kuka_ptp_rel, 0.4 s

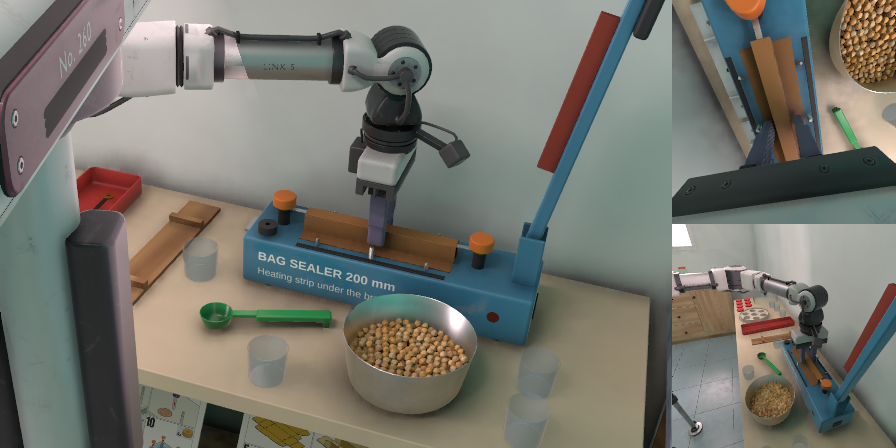R joints -3 88 91 82 -88 -89 26, 706 -364 94, 1 0 -100, -97 26 -1, 28. Torso joints 615. Base. Camera -300 -310 710, 85 0 -52, 4 -100 7

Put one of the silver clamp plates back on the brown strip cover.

PTP_REL {A1 0.00, A2 0.17, A3 -0.21, A4 0.02, A5 -0.14, A6 -0.24, A7 0.00}
